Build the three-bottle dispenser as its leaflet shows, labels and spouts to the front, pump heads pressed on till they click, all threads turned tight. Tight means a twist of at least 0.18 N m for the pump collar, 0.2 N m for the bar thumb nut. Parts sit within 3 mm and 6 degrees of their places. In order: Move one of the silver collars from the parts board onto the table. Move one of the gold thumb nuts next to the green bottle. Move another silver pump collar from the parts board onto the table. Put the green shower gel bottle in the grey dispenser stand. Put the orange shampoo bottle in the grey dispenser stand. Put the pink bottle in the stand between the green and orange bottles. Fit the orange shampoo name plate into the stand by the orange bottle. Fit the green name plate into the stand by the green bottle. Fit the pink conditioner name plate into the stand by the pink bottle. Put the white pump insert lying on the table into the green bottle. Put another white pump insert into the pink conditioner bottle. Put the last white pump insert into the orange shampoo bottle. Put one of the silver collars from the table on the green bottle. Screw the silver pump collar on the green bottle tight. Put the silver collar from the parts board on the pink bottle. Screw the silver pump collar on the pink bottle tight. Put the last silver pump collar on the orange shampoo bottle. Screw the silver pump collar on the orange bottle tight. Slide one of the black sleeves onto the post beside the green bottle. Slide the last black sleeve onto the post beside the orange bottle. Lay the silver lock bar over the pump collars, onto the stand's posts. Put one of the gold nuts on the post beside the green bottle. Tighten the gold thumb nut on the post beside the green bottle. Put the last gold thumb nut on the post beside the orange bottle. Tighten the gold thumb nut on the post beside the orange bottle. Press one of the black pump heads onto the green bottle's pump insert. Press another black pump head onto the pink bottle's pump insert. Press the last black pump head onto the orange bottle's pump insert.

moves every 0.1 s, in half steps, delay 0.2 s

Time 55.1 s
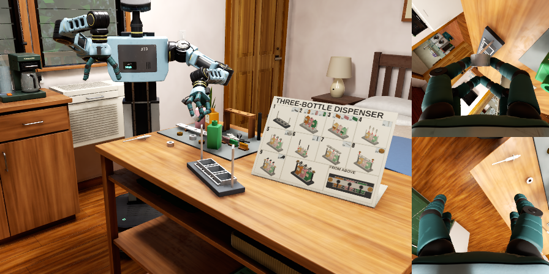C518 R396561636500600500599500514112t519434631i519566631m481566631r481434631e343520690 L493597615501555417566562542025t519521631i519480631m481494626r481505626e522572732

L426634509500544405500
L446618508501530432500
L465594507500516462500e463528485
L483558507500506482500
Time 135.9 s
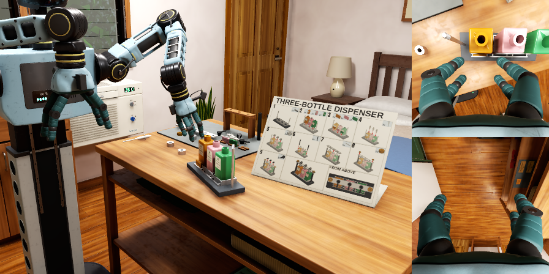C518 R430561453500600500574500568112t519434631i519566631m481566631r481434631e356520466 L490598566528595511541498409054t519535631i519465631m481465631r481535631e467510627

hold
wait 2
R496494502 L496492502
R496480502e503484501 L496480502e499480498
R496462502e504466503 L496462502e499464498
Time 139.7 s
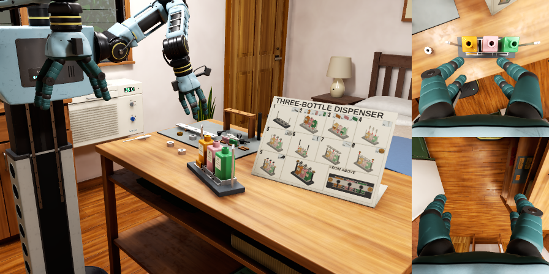C518 R433542444500600500574500567112t519434631i519566631m481566631r481434631e358501459 L493578557528595511541499409054t519535631i519465631m481465631r481535631e470490619

L545516600497486504500e471526578
L558530625497484504500e458514576
L566542639498484505500e454500560
L567552643499484503500
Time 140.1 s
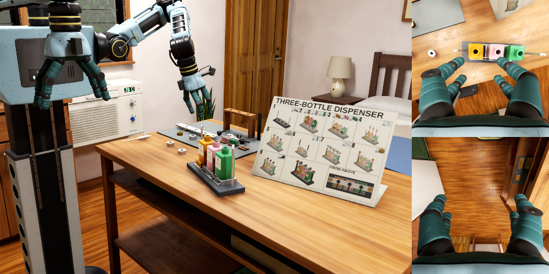C518 R432542445500600500574500567112t519434631i519566631m481566631r481434631e358501459 L498579567526596511545498411054t519535631i519465631m481465631r481535631e468493627

L567560643499484503500
L566566644501484502500
L565572642501486502500
L566580639501486502500
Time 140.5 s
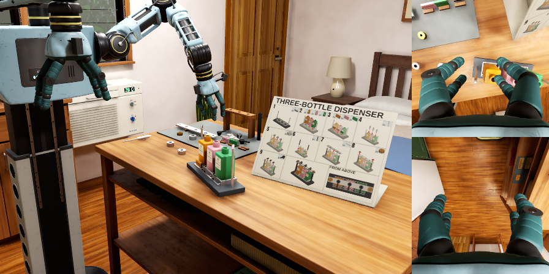C518 R432542445500600500574500567112t519434631i519566631m481566631r481434631e358501459 L509588589522597511553498415054t519535631i519465631m481465631r481535631e461493636

L564586636501486502500
L562592632501486502500
L560600629501484502500
L555602620501484502500
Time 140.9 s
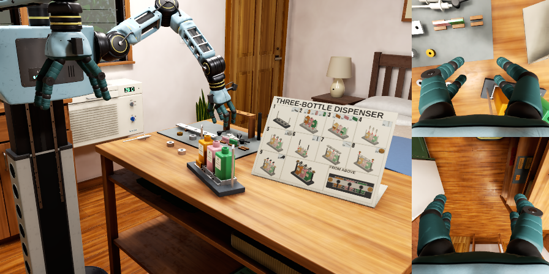C518 R432542445500600500574500567112t519434631i519566631m481566631r481434631e358501459 L519599608519597512558499419054t519535631i519465631m481465631r481535631e461497639

L543588595501486502500
L527566565502490499500
L514538536
L505518518
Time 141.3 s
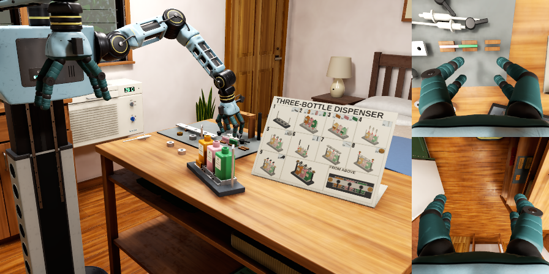C518 R433542445500600500574500567112t519434631i519566631m481566631r481434631e358501459 L529616628515598513565500424054t519535631i519465631m481465631r481535631e466509640

hold
hold
hold
hold
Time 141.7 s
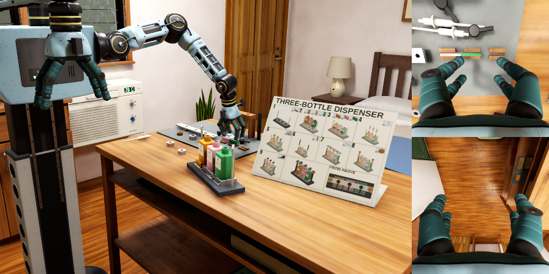C518 R432542445500600500574500567112t519434631i519566631m481566631r481434631e358501459 L530620631516598514567500425054t519535631i519465631m481465631r481535631e468513640

L500514504t500497500i500504499m500504500r500496500
L505530509500498500500t500491499i500513498m500513498r500487498
L505536509t500496500i500506500m500506500r500494500
L501530506t500501500i500499500m500498500r500502500
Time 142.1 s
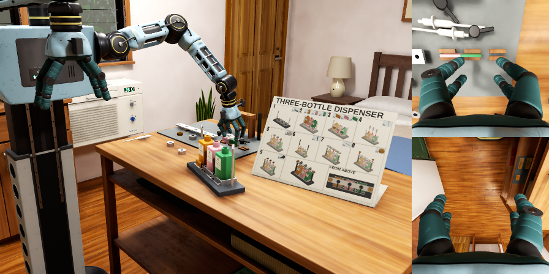C518 R432542445500600500574500567112t519434631i519566631m481566631r481434631e358501459 L530621631516598514567500425051t519534631i519466631m481467631r481533631e468514640

L499518503i500495501m500494501
hold
hold
hold
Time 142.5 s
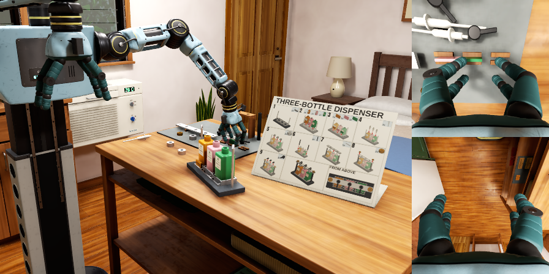C518 R433542445500600500574500567112t519434631i519566631m481566631r481434631e358501459 L531626633515598514567500426047t519532631i519469631m481469631r481531631e469518640

hold
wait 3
L495496498
hold
hold
